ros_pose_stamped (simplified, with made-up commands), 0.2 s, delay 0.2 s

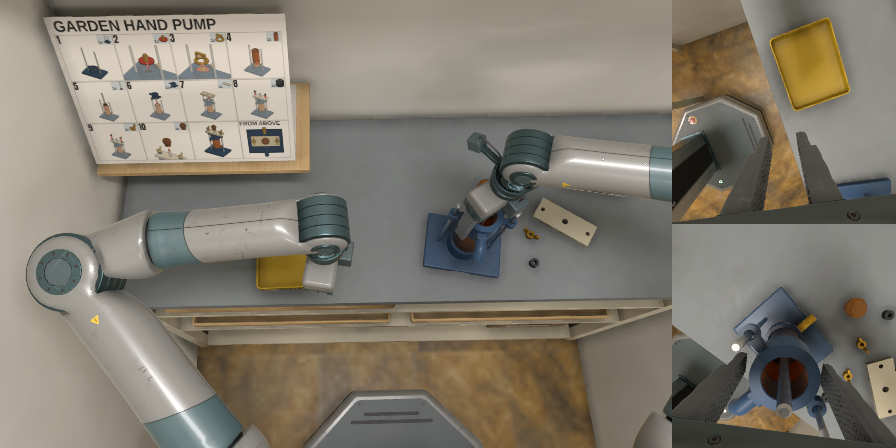R 562 -130 975, 0 0 -100, 50 -86 0, 89. L 451 179 1009, 0 0 -100, 98 -18 0, 31. Base. Camera 208 165 1916, 35 -1 -94, -2 -100 0
right_pose: {position: {x: 0.5620, y: -0.1305, z: 0.9749}, orientation: {x: 0.966, y: 0.260, z: -0.001, w: 0.000}}
right_gripper: {position: 0.0889}
left_pose: {position: {x: 0.4506, y: 0.1794, z: 1.0093}, orientation: {x: -0.768, y: -0.640, z: 0.000, w: 0.001}}
left_gripper: {position: 0.0312}
base: {forward: 0.0000, left: 0.0000, turn_left: 0.000}

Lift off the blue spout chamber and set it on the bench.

right_pose: {position: {x: 0.5623, y: -0.1302, z: 0.9760}, orientation: {x: 0.966, y: 0.260, z: -0.002, w: 0.000}}
right_gripper: {position: 0.0599}
left_pose: {position: {x: 0.4508, y: 0.1794, z: 1.0092}, orientation: {x: -0.768, y: -0.640, z: 0.000, w: 0.001}}
